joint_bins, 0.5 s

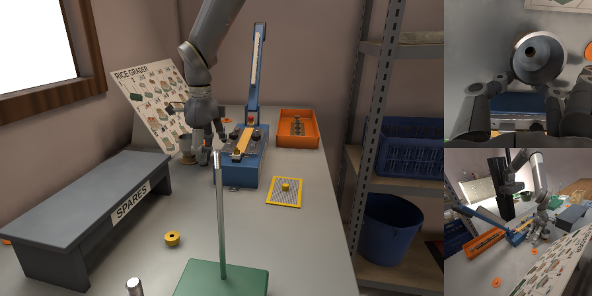R joints 12 58 -27 82 16 55 34, 620 -309 28, 0 0 -100, -13 -99 0, 14, tips 0 -20 175, 30 123 158, 0 17 177, -30 120 161. Torso joints 786. Base. Camera 482 397 356, 11 -91 -39, -99 -11 -4

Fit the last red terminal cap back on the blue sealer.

128 129 128 128 129 127 128 0 128 133 126 128 119 136 128 119 125 128 118 136 128 128 128 128
